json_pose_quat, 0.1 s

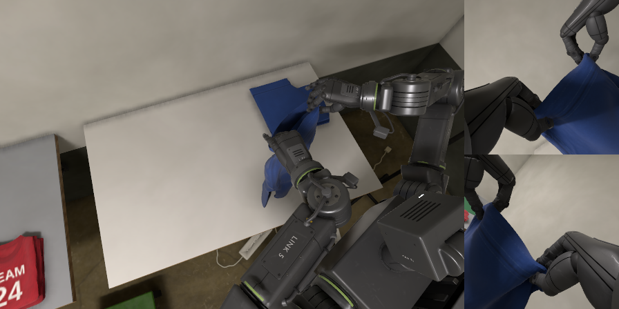R 421 -96 509, 43 25 -87, 75 44 50, 1, tips 13 26 103, 18 40 105, 3 39 106, -11 38 102, -23 70 92. L 399 29 509, 47 -17 -87, -81 30 -50, 0, tips 14 -27 103, 18 -39 104, 3 -38 105, -10 -38 102, -24 -73 93. Base. Camera 276 303 1080, 29 -27 -92, -67 -74 1
{"right": {"position": [0.421, -0.096, 0.509], "rotation": [0.129, 0.481, 0.837, 0.225], "gripper": 0.001, "thumb": [0.013, 0.026, 0.103], "index": [0.018, 0.040, 0.105], "middle": [0.003, 0.039, 0.106], "ring": [-0.011, 0.038, 0.102], "little": [-0.023, 0.070, 0.092]}, "left": {"position": [0.399, 0.029, 0.509], "rotation": [0.148, -0.551, 0.794, -0.210], "gripper": 0.000, "thumb": [0.014, -0.027, 0.103], "index": [0.018, -0.039, 0.104], "middle": [0.003, -0.038, 0.105], "ring": [-0.010, -0.038, 0.102], "little": [-0.024, -0.073, 0.093]}, "base": [0.000, 0.000, 0.000]}

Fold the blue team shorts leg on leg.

{"right": {"position": [0.417, -0.100, 0.517], "rotation": [0.128, 0.480, 0.838, 0.224], "gripper": 0.000, "thumb": [0.019, 0.065, 0.079], "index": [0.014, 0.015, 0.089], "middle": [0.005, 0.026, 0.097], "ring": [-0.011, 0.039, 0.102]}, "left": {"position": [0.395, 0.025, 0.516], "rotation": [0.147, -0.548, 0.796, -0.210], "thumb": [0.018, -0.065, 0.080], "index": [0.014, -0.015, 0.090], "middle": [0.005, -0.026, 0.097], "ring": [-0.011, -0.038, 0.102], "little": [-0.023, -0.073, 0.093]}}
